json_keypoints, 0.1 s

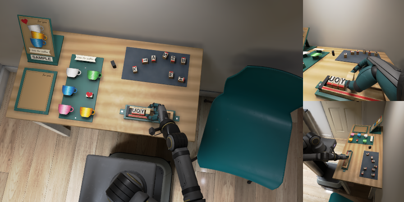R 380 -41 876, 11 68 -72, 99 -16 0, 12, tips 13 23 104, 13 56 105, 6 38 53. Base. Camera 122 -77 2068, 25 2 -97, 13 -99 1
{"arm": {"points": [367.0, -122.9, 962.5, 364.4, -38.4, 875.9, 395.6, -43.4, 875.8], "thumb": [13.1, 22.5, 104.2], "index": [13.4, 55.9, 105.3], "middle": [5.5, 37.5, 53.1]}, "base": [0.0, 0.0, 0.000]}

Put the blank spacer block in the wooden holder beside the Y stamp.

{"arm": {"points": [368.5, -123.0, 957.5, 370.2, -39.4, 870.8, 390.0, -42.2, 870.8], "thumb": [13.9, 35.3, 100.6], "index": [15.1, 41.9, 101.3], "middle": [5.5, 37.6, 53.1]}, "base": [0.0, -0.1, 0.000]}
